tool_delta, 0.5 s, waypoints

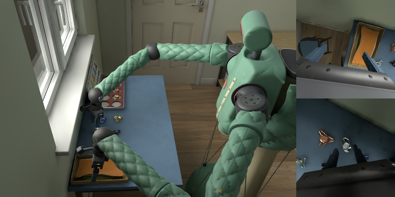R -301 1154 1183, -11 99 -9, -64 0 77, 45. L -217 1005 739, -26 97 -1, -5 0 100, 110. Base. Camera 1217, 1 63 78, 100 -2 0

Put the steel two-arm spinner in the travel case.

R493502546502500488500 L500500500 B500500500
